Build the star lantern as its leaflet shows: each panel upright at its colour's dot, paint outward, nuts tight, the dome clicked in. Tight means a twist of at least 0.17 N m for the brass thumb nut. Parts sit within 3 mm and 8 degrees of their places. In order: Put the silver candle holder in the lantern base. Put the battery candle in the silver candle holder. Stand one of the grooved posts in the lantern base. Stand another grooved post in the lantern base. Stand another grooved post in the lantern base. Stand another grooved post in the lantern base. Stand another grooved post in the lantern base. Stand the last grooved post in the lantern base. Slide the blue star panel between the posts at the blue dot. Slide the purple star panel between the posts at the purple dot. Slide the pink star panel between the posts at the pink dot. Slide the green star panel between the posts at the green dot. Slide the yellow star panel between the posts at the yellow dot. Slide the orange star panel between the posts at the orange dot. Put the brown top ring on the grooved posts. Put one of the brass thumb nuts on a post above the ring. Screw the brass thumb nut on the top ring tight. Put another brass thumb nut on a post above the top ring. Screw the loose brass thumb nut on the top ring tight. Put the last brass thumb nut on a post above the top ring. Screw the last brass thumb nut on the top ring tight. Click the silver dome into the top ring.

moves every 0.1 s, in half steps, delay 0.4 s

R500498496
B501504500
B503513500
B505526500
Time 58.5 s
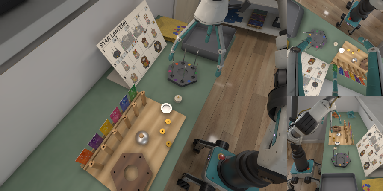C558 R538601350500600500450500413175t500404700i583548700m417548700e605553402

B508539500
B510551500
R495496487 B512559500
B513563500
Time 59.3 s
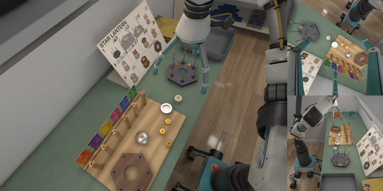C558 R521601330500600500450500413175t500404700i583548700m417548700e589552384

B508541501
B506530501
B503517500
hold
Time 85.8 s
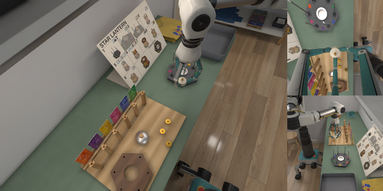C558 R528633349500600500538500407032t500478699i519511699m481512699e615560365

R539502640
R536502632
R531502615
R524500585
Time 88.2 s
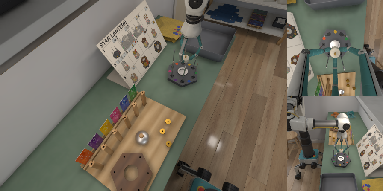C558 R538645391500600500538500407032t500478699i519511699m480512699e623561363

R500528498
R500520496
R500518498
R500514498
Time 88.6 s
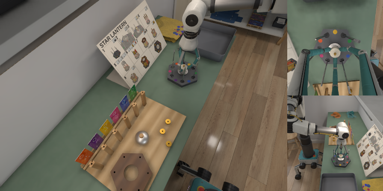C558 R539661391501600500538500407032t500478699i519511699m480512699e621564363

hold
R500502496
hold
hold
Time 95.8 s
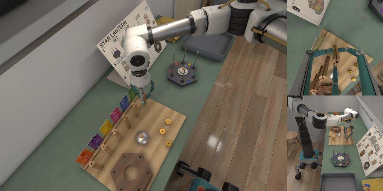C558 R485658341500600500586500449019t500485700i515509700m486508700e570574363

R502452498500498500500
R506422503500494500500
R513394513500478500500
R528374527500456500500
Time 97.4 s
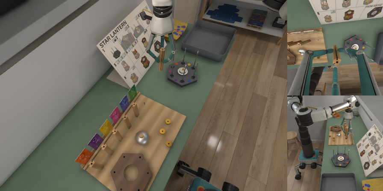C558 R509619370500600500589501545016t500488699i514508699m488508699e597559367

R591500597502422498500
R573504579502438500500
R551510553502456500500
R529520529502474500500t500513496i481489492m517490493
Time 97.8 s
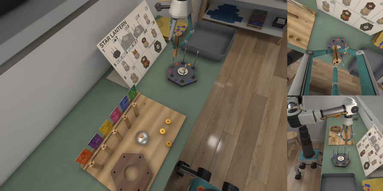C558 R527619390500600499555501584016t500488699i514508699m488508699e612557366

R513522511t500510497i484491494m514491495
hold
hold
Rm515492494
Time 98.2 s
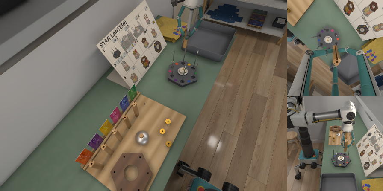C558 R539620405500600499519501598016t500488699i514508699m488508699e619557364

hold
hold
hold
hold
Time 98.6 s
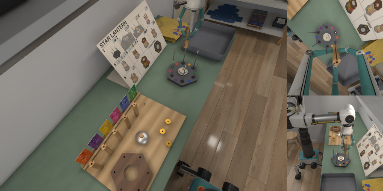C558 R541623407500600500514500599017t500487699i514509699m487508699e619557364

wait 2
R503500494506502499500
R503504494510504497500
R503506494
R503506494506502499500
R500506496
R500504496
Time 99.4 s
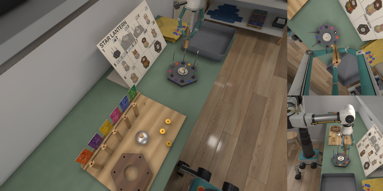C558 R541624407500600501514499599017t500487699i514509699m487508699e619557364

R500504496
R500504496
R500504496
R500504498
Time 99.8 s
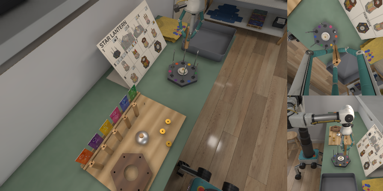C558 R541625407502600505516495599017t500487699i514509699m487508699e621557364

Ri485490494
hold
hold
R500496496
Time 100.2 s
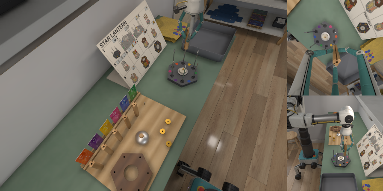C558 R541626407502600505516495599017t500487699i514509699m487508699e621558364

hold
hold
R502508496
R502524496
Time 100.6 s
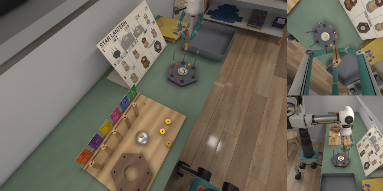C558 R541627407502600505516495599017t500487699i514508699m487508699e620558364

R502552496
R500574498
R500594496
R500600496
R500590496
R502572498
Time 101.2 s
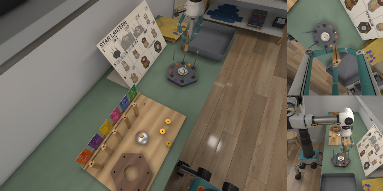C558 R541630407501600505516495599017t500487699i514508699m487508699e621558364

R502552498
R502536496
R500520496i483491494m514491494
R500510496
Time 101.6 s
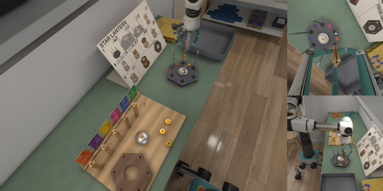C558 R541646407502600505516495599017t500487699i514508699m487508699e620562364

R500502500
hold
R502498502
R500498500
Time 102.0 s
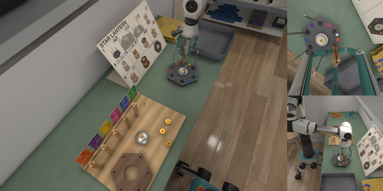C558 R541654407502600505516495599017t500487699i514508699m487508699e619563364

R498498496
R497498494t500513496i483490493m517492493
Rt500515495i481489492m519490492
R499498494t500511496i485491494m515492494
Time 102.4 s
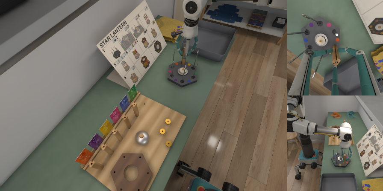C558 R541655407501600505516495599017t500486700i514508699m487507699e619563364

R503498494t500511496i484490493m516491493
R507498495i485491494m515492494
Rt500510497
hold
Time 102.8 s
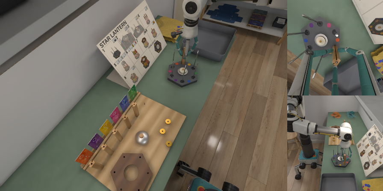C558 R541655407502600505516495599016t500487699i514508699m487507699e619563364

R502498498t500511497i483490493m515491494
R500500498t500513496i480489492m517490493
R500504498t500514495i479487491m520488492
R500506498t500515495i478487490m521488491
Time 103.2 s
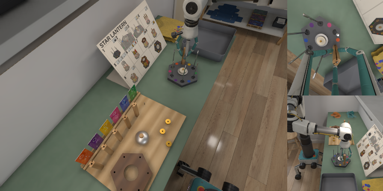C558 R541655407501600505516495599017t500487699i514508699m488508699e619563364

Rt500510497i484491494m514492494
hold
hold
Rt500508498i488493496m511494496
Rt500503499i496498499m504498499
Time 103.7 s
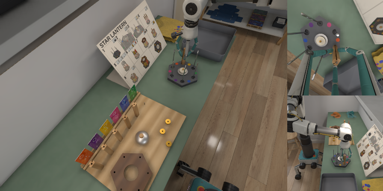C558 R542656407501600505516495599016t500487699i514508699m488508699e619564364

Rt500499500i501500500m499500500
Rt500499500i501500500m499501500
Rt500498500i501501500m499501500
Rt500498500i502501500m498501500
Rt500494500i504503500m496502500
Ri503502500
Ri501501500
Rt500499500
Rm499500500
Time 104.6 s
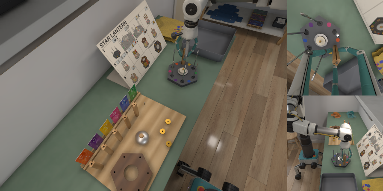C558 R542656407502600505516495599022t500484700i517509700m485509699e619564364

hold
R500494498
R500484498
R500468498498500500500
R500436498496500502500
R500406498
R500386496494500501500
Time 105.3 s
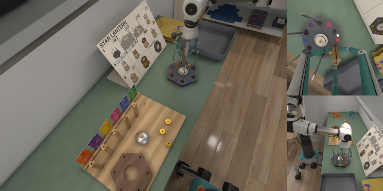C558 R542656407502600505516495599031t500478700i519511700m481511699e619564364

R497382492494500501500
R484402476494500501500e494480503
R468430459496498502500
R444460430498496500500
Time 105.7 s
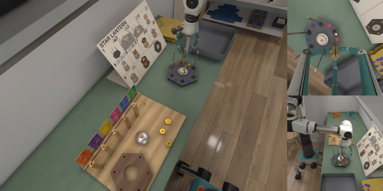C558 R541648407501600503516496599031t500478700i519511700m481511699e620562364

R423482404498494500500
R407492385
R400496374500494500500
R398496370500494500500
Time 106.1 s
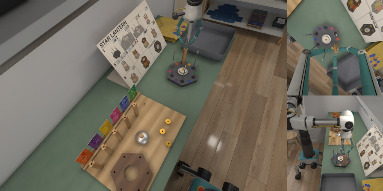C558 R539632404500600501516500599031t500478700i519511700m481511699e620559364

R396498370500492500500e418508512
R394498369498492500500e411506510
R394498369498492500500e403506507
R396496370500494500500e393508502
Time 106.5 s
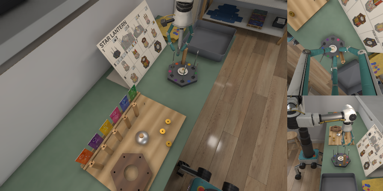C558 R526630388500600500513500599031t500478700i519511700m481511699e612560366

R396498370500494500500e388508497
R396496370500494500500
R396498370500492500500
R400500372
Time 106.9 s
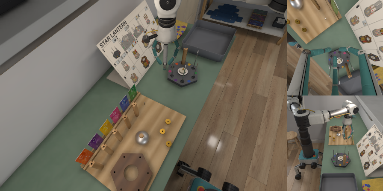C558 R509630367500600500508500600031t500478700i519511700m481511699e597561367

R405506380500494502500
R423524400
R443544426500496502500
R466550455
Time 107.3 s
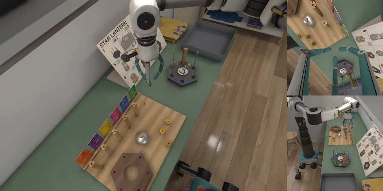C558 R492630346501600500505500600031t500478700i519511700m481511699e577562366

R484546476
R495528491
hold
hold
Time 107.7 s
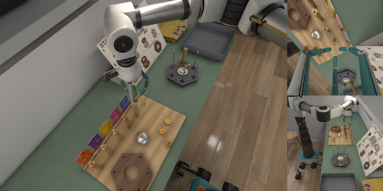C558 R478633329500600500502500600031t500478700i519511700m481511699e560564361

hold
hold
hold
hold
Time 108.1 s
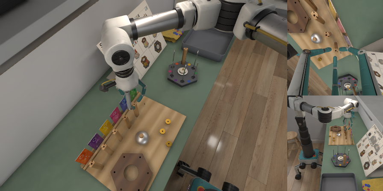C558 R476640326500600500501500600031t500478700i519511700m481511699e558567360

R502506500
R502518502
R502540502
R500560500
R500574498
R500576498
R500562498500500500500
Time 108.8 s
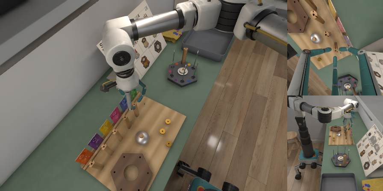C558 R476641327500600500501500600031t500478700i519511700m481511699e558568360

R502544498
R502524498
hold
hold
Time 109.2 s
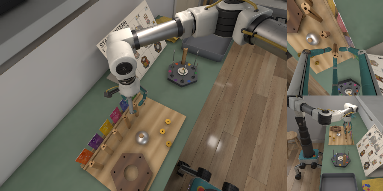C558 R476652327500600500501500600031t500478700i519511700m481511699e558572359

hold
hold
Rt500506500i495497500m504498500
hold
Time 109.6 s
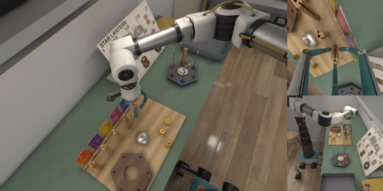C558 R476658327500600500501500600031t500478700i519511700m481511699e558575359

Rt500506500i495497500m504498500
Rt500506500i495497500m504498500
Rt500501499i499499499m504498500
Rt500502499i498498499m501499500
Rt500508497i490494496m508495497
